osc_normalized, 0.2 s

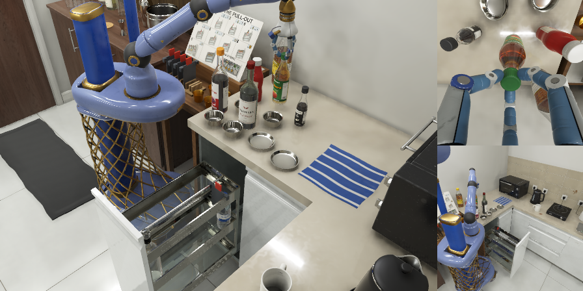R 608 264 751, 6 4 -100, -63 78 0, 25, tips 0 -19 145, 19 10 146, -19 11 146. Base. Camera 980 -1163 1480, -33 69 -65, 90 43 1

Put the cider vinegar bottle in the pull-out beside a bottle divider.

[0.025, -0.164, 0.100, 0.001, 0.002, -0.037, 0.85, 0.000, 0.000, 0.000, 0.000, 0.000, 0.000, 0.000, 0.000, 0.000, 0.000, 0.000, 0.000]
